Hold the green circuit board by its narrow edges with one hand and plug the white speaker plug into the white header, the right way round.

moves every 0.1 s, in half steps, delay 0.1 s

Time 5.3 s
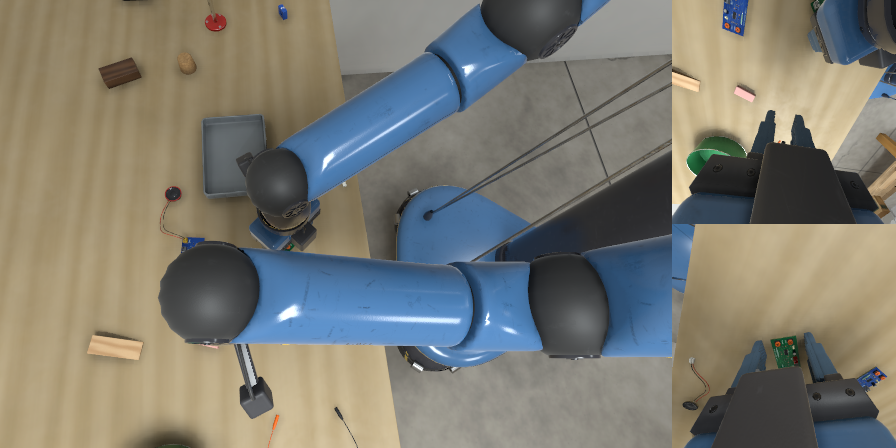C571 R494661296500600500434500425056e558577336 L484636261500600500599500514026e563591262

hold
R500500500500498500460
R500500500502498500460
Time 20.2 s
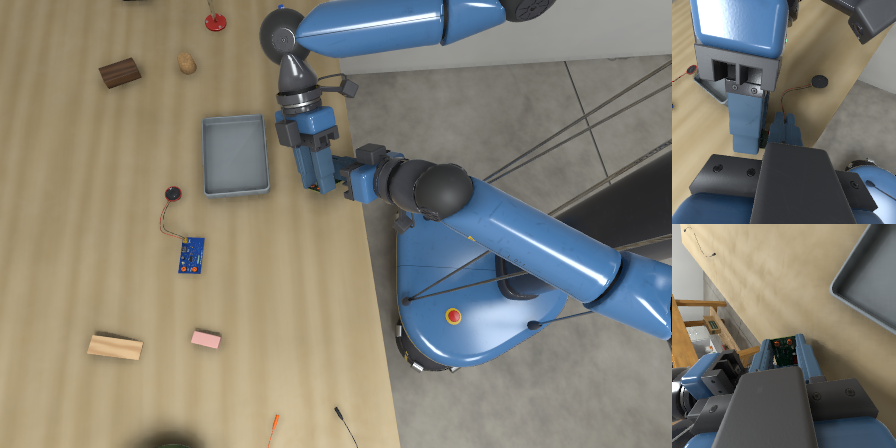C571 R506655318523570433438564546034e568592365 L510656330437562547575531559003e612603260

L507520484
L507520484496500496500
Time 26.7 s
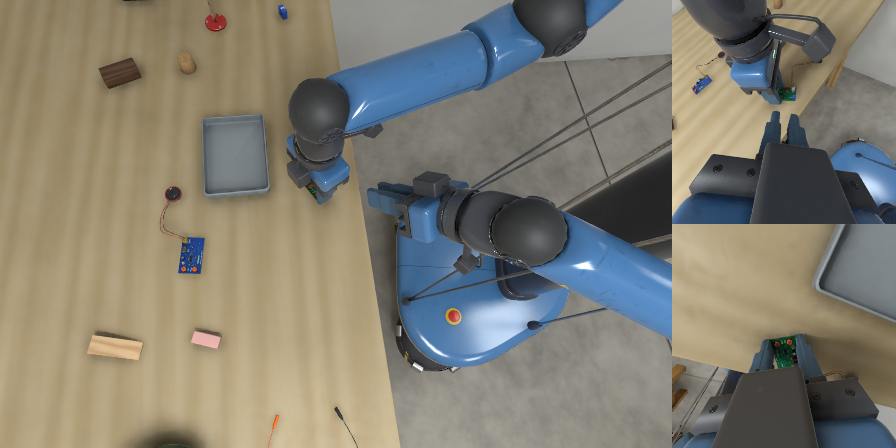C571 R505661320501600500438500579034e576594353 L527639309439565545576531558013e635598250

hold
hold
hold
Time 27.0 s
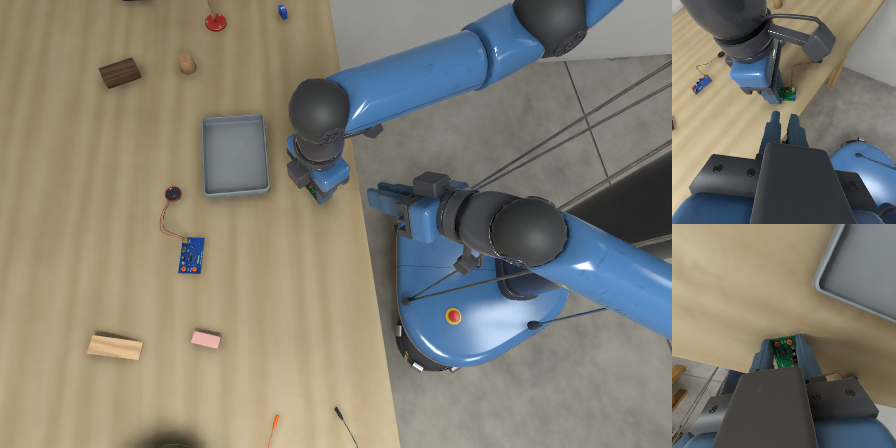C571 R505661320500600500438500579034e576594353 L527639309439565545576531558013e635598250

hold
hold
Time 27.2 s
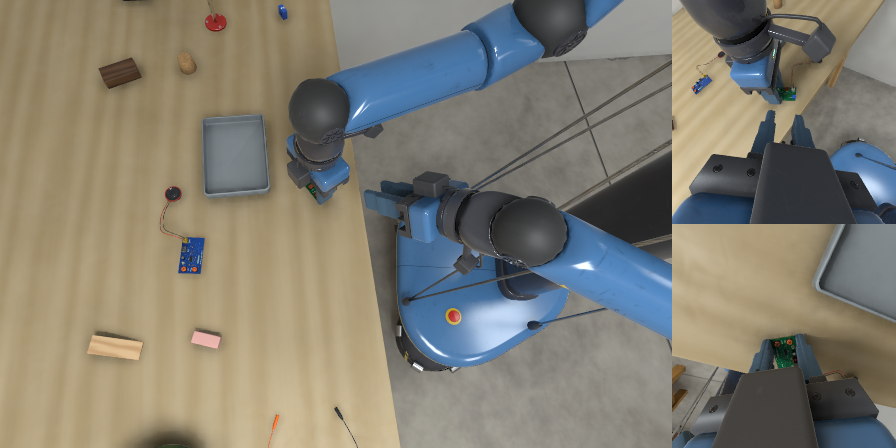C571 R505661320500600500438500579034e576594353 L527639309439565545576531558030e635598250

hold
hold
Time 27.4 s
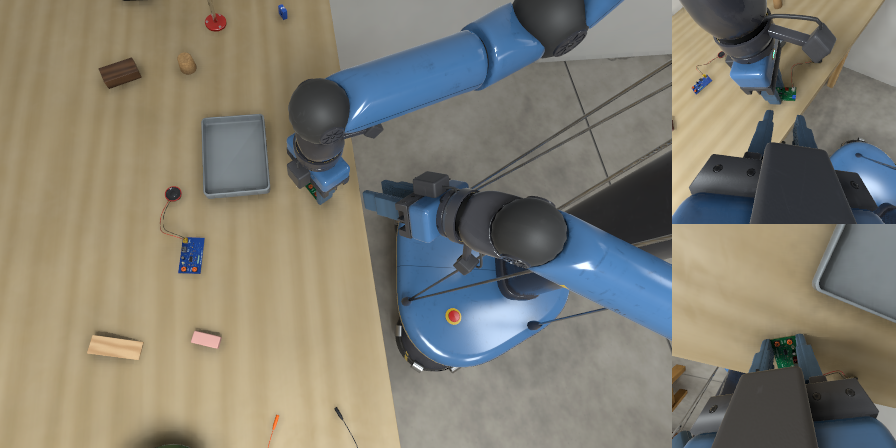C571 R505661320501600500438500579036e576594353 L527639309439565545576531558030e635598250

hold
R500500500
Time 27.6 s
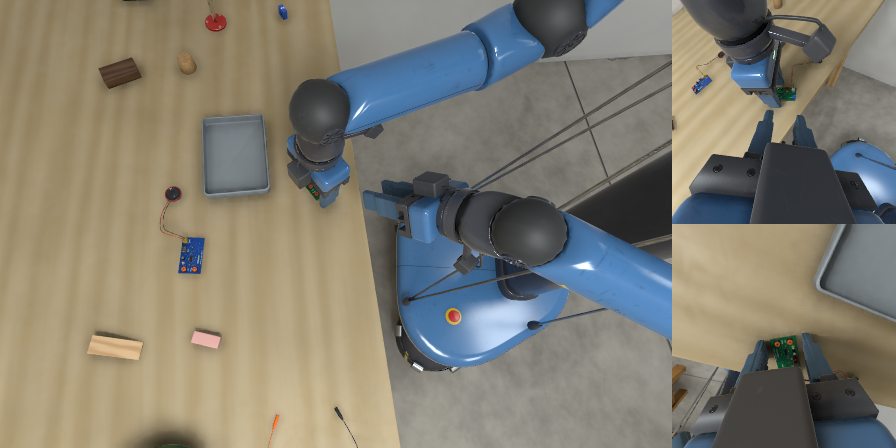C571 R505661320500600500438500579050e577594353 L527639309439565545576531558030e635598250

R500498500
R500492500
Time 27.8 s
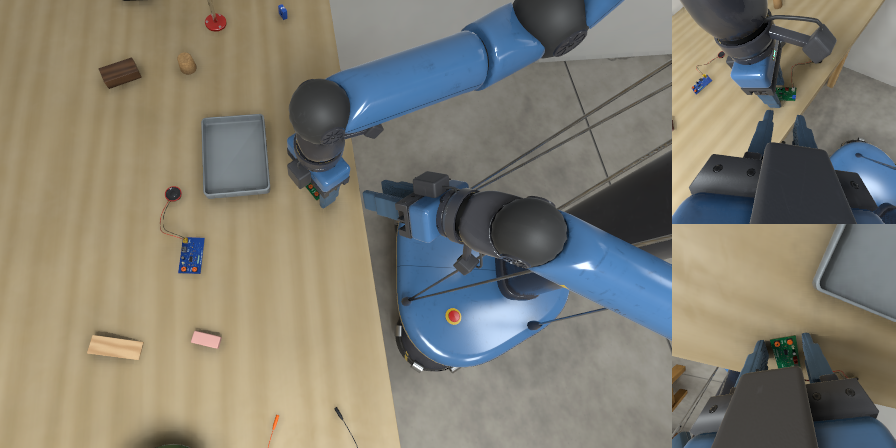C571 R505661320501600500438500579050e577594353 L527639309439565545576531558030e635598250

R500482500 L502498500
R498470500
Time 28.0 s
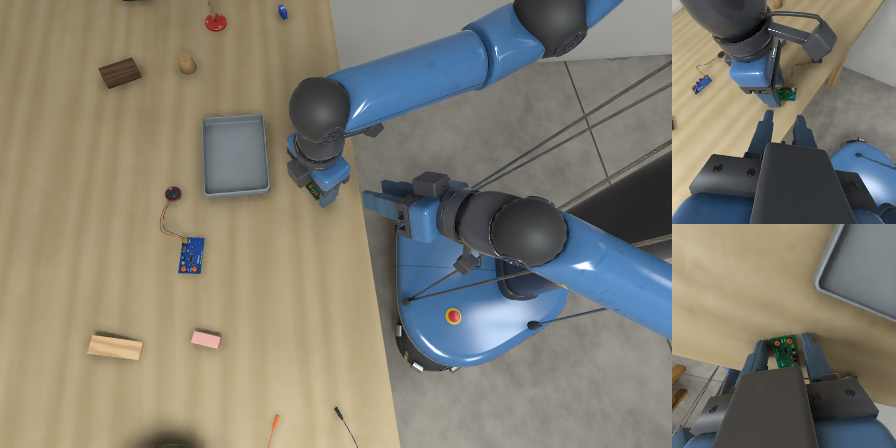C571 R505659320501600500438500579050e577594353 L527639309439565545576531558030e635598250

R496454498
R492440493 L500500500
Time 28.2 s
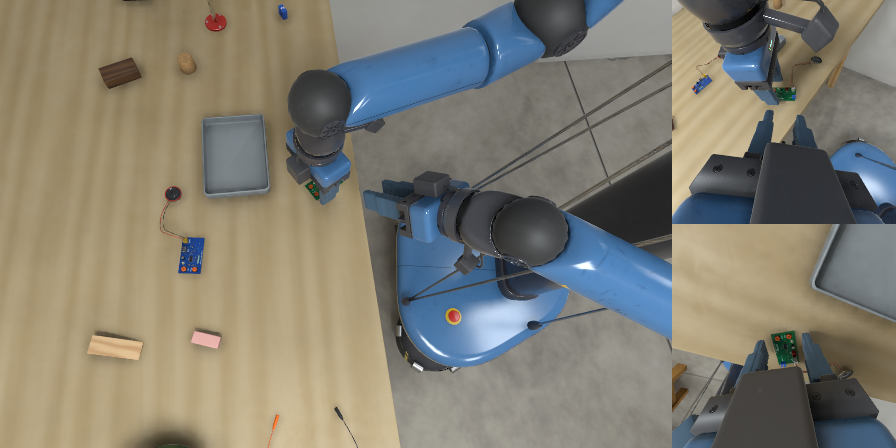C571 R504654320500600500438500579050e577594353 L527639309439565545576531558030e635598250

R491436491
R491436491
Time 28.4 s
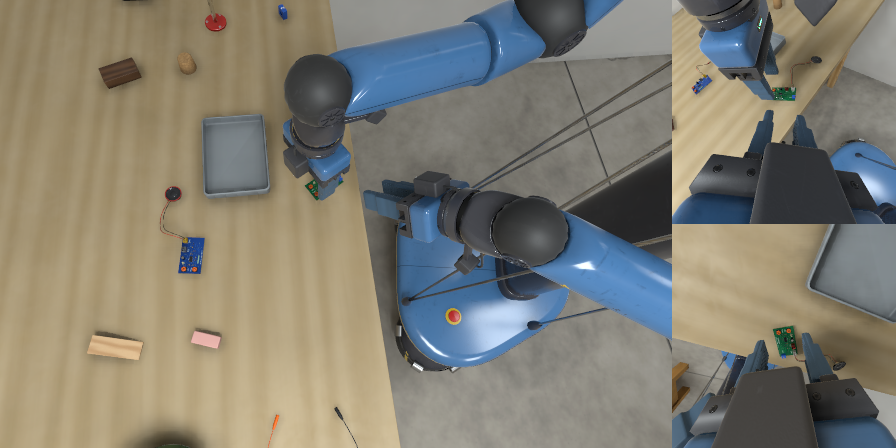C571 R503647319500600500438500579050e575593352 L527639309439565545576531558030e635598250

R490448493
R494466496
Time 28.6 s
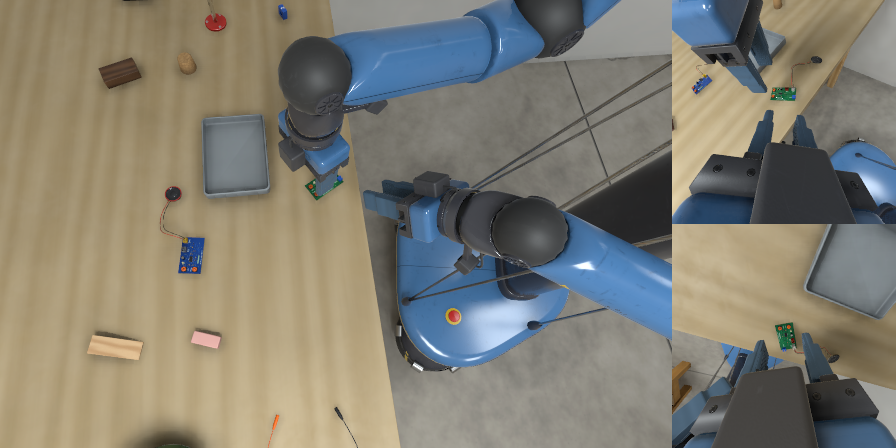C571 R502641318500600500438500579050e574593352 L527639309439565545576531558030e635598250

R496482498
hold
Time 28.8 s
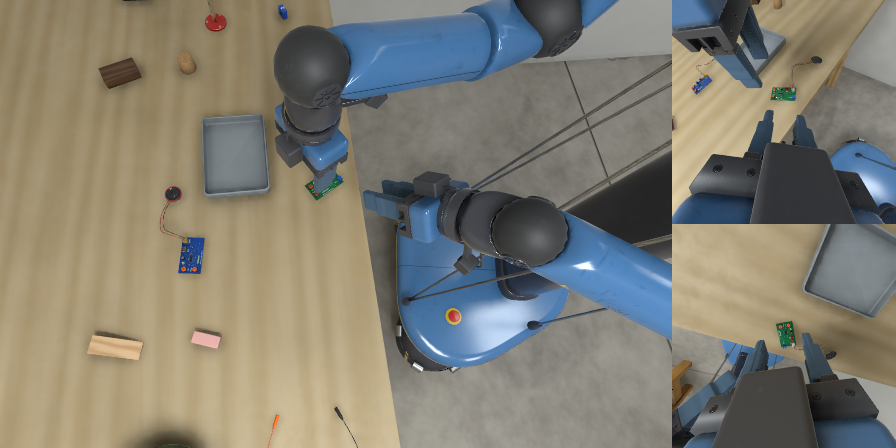C571 R502639318500600500438500579050e573592351 L527639309439565545576531558030e635598250

R500498500
hold
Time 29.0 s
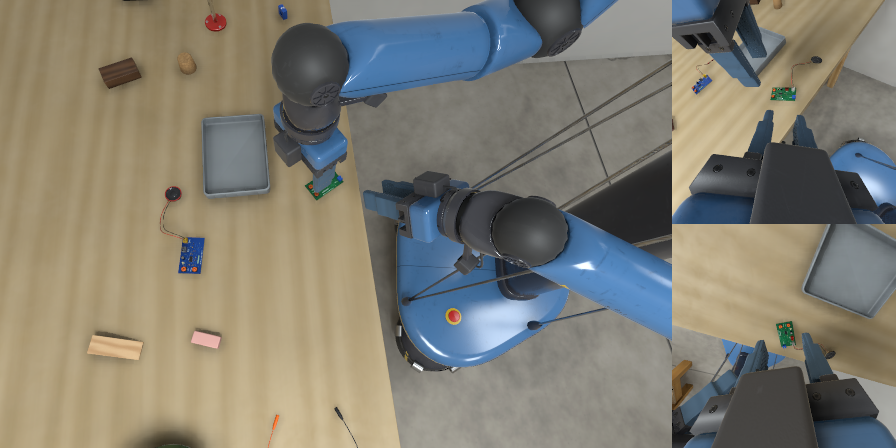C571 R502639318501600500438500579050e573592351 L527639309439565545576531558030e635598250

hold
hold
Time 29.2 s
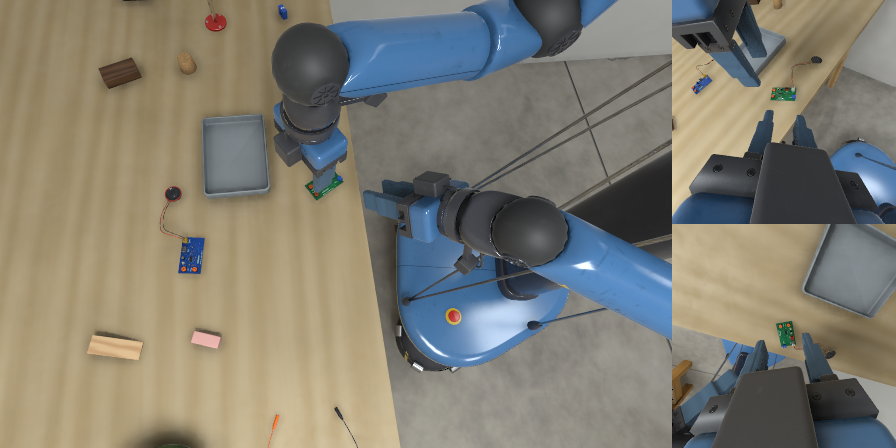C571 R502638317501600500438500579050e573592351 L527639309439565545576531558030e635598250

hold
hold
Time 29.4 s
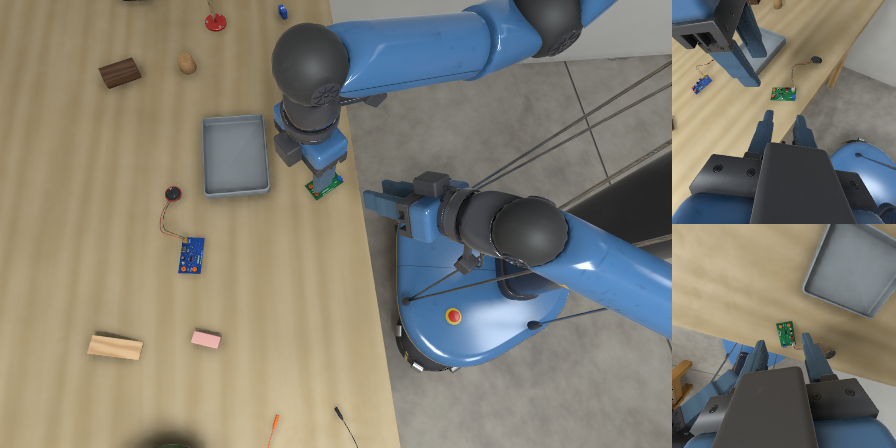C571 R502639317501600500438500579050e573592351 L527639309439565545576531558030e635598250

hold
hold
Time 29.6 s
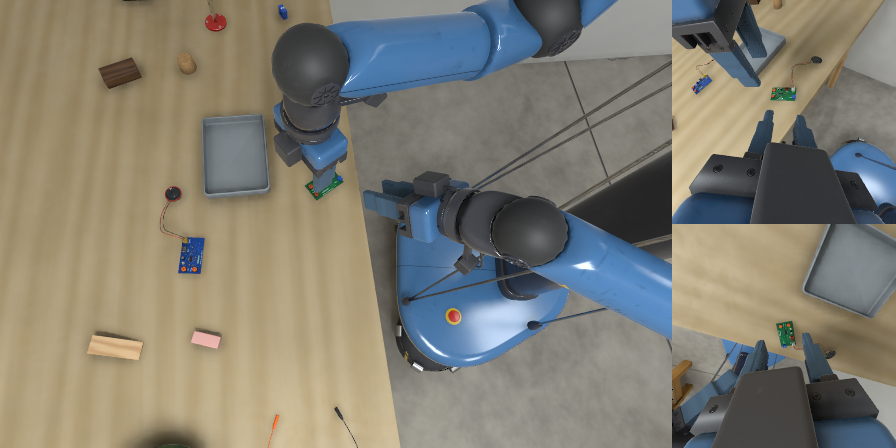C571 R502639317501600500438500579050e573592351 L527639309439565545576531558030e635598250

done
